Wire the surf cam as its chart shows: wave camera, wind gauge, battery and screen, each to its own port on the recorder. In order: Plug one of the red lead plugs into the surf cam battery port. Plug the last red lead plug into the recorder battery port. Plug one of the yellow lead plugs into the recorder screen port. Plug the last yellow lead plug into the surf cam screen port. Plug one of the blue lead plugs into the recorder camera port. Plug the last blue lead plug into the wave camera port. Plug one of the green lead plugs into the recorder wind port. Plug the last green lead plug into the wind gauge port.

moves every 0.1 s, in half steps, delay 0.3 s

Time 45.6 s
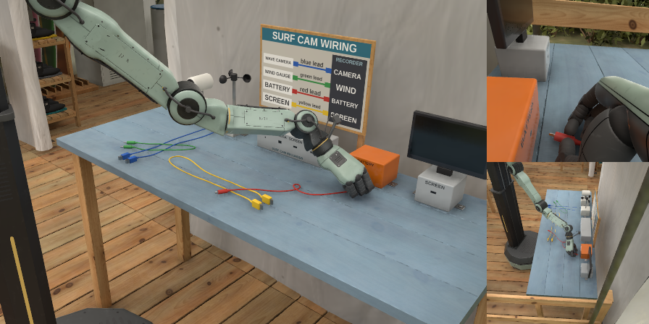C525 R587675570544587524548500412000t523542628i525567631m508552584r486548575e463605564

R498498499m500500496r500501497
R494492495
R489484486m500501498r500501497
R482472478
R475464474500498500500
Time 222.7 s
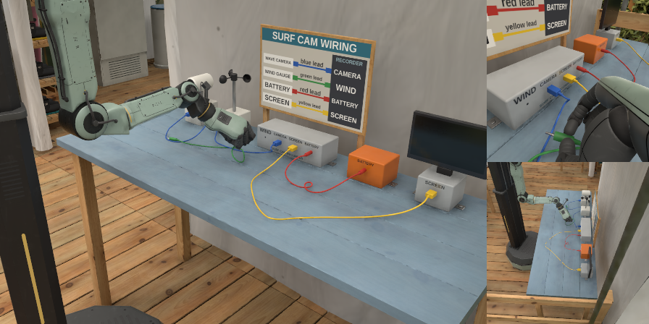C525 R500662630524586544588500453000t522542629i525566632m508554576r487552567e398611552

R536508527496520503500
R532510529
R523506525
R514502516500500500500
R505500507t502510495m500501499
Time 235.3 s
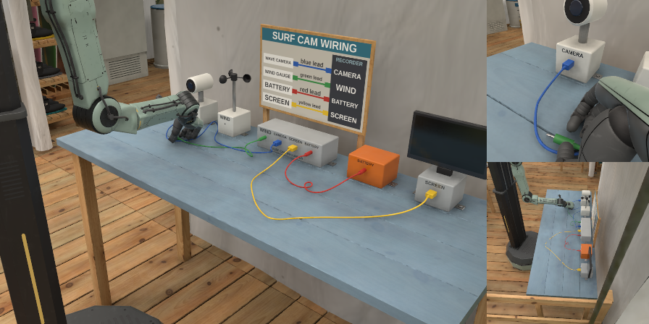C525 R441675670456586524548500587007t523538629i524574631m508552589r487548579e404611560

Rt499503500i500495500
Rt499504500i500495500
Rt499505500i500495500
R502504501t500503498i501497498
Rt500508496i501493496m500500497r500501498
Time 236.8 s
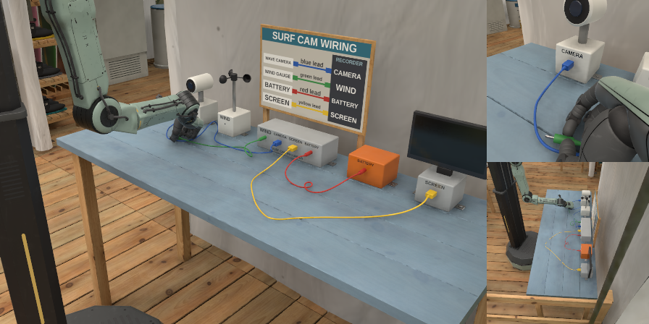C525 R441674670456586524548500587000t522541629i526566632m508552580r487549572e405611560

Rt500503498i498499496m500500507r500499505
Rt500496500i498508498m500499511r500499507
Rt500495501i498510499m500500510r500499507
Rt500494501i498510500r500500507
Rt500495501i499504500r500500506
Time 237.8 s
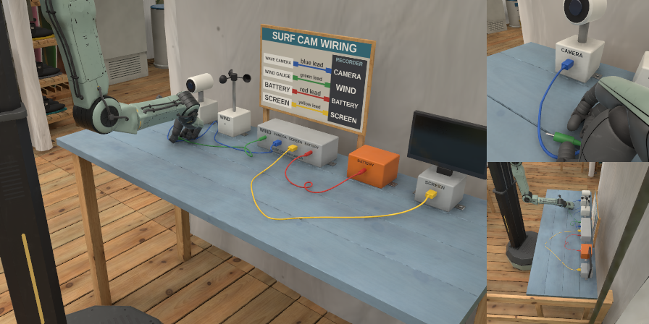C525 R441675670456587524549500587009t522537628i524577630m508552589r487548581e405611560

Rr500500498
Rt500504500i501495500
Rt500503499i501495500
Rt500503500i501495501
Ri500495500
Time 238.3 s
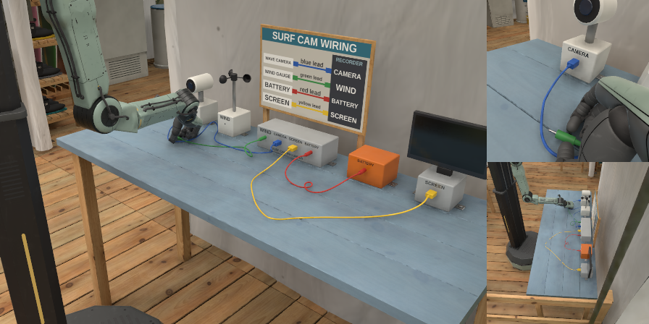C525 R441675669459589520544500590007t522537629i524573630m508552589r487549580e405611561

Rt499503500i500495500
Rt500504500i500499500
Rt500503498i501497498
Rt500504498i501495498m500500498r500500498
Rt500504498i501495498m500500497r500500496
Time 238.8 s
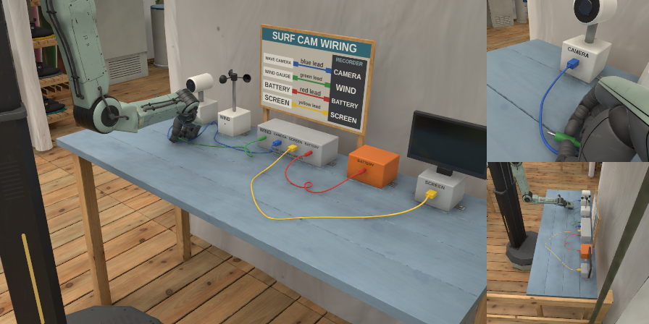C525 R441675669459589520544500590000t522540629i525566631m508552589r487549580e405611561

Rm500500496
Rt501506498i501494497m500500496r500500497
Rm500500497r500501497
Rt501507497i501493496m500500497r500501497
R500494500t501506498i501494497m500500496r500500497
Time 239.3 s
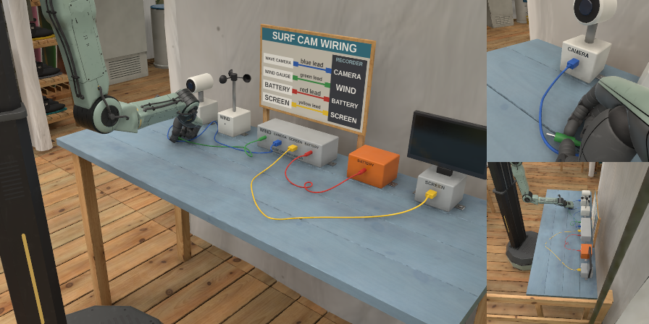C525 R441675669459589520544500590000t522541629i525566631m508552586r487549576e405611561

R500484500r500501497
R502472501500502500500m500500496r500501497
R504460500499508502500m500500497r500501497
R509462496500518504500
R513470491504530506500t500507497i501493496m500501498r500501498
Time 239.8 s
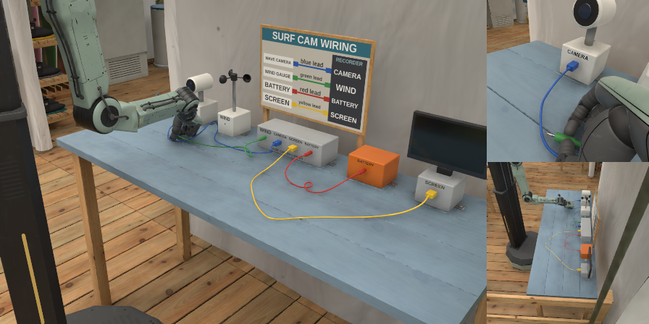C525 R441673669459589520544500590000t522541629i525566631m508553580r487550571e405611560

R519480489505540507500t500508496i501492495
R521484488507546508500t501509496i502491495
R521486488508546506500t501510495i502490494
R519490489506546505500t502511495i502489494
R518490491506544505500t502512494i502488493
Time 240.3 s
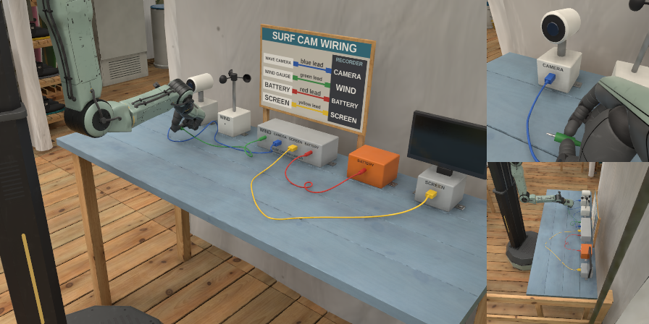C525 R445664668462586533566501575000t522541629i525566631m508554576r487551568e400611555

R518490491509542504500
R516490490508542502500t501512494
R515490492506540501500
R514492494506538501500
R514496494502538501500
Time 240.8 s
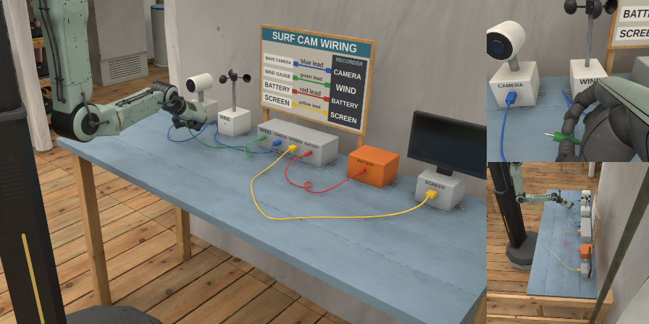C525 R451661666475581553591501541000t523542629i529565632m508554576r487552568e395611547

R514500494497540501500
R517502497496542500500
R519504498491544500500
R520506496488548501500t503512494
R520508496487548503500
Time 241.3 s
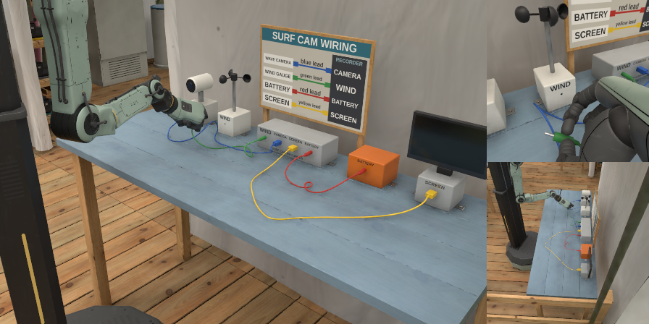C525 R456659664497580560600501504000t522542629i529565632m508554576r487552568e395611545

R520508496487548505500
R520508496487548505500
R521508497486548506500
R523510498487548509500
R522510504489542508500
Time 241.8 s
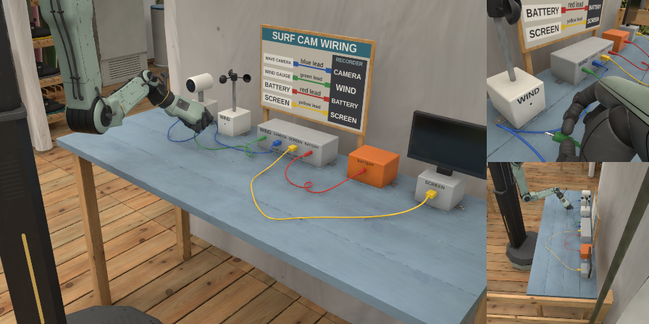C525 R463661662520585548592501460000t522542629i529565632m508554576r487552568e400611558

R527512513490532506500
R532512520493522505500
R531510527496512503500t504512494i498488492
R527506527
R518502518
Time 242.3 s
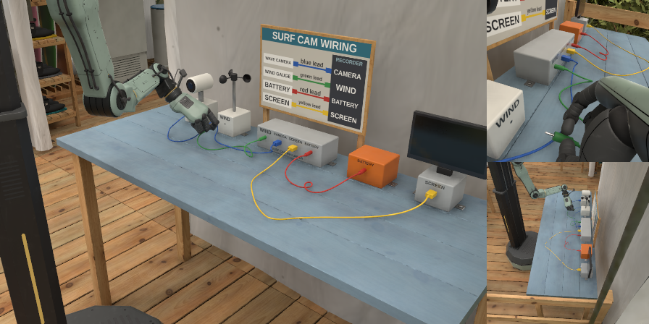C525 R470664663531590531571500429000t522542629i529565632m508554576r487552568e405607580

R509502509
R504500504t504511495i500491495m500501499
Rt503507496i500494496
Ri500494497
Rt501507496
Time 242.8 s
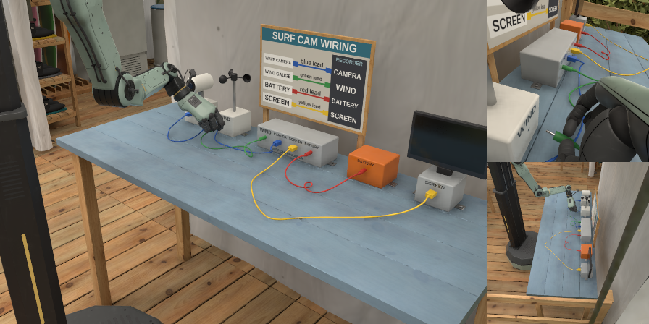C525 R476665668531591529568500427000t523541630i526566632m508554576r487552568e409603590

R499500502499498502500
R501498503496496504500
R502496505491494509500
R505496507487490513500
R506494510486490515500
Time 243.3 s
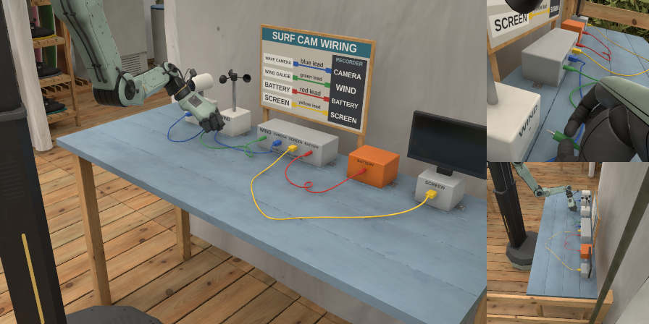C525 R476665668530591529569500428000t524541630i525566632m508555575r487552568e410603590

R505494507488492512500
R503496504492494507500
hold
hold
hold
